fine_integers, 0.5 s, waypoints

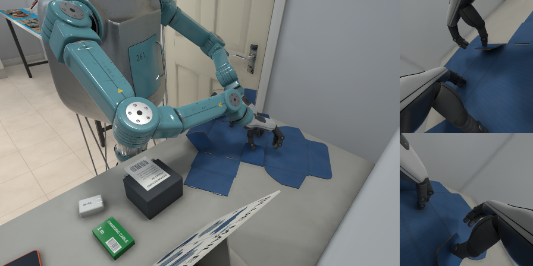R 577 -67 54, 20 7 -98, 92 32 22, 56, tips 16 12 125, 21 83 125, 4 83 125. L 499 66 14, 3 0 -100, -96 28 -3, 96, tips 15 14 122, 21 -106 124, 4 -107 125. Base. Camera 549 -751 555, -23 78 -58, 95 30 3
57740,-6662,5400,17397,24471,2653,5607,1637,1180,12476,2117,8302,12548,401,8272,12545,49868,6610,1443,-18731,24921,-363,9600,1544,1363,12171,2126,-10560,12413,422,-10694,12478,0,0,0

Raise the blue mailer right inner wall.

57750,-12540,6642,17416,24499,2619,5653,1625,1174,12377,2112,8326,12544,400,8289,12549,49614,6738,158,-18819,24966,-188,8985,1728,702,12295,2116,-10589,12469,453,-10035,12733,0,9,0
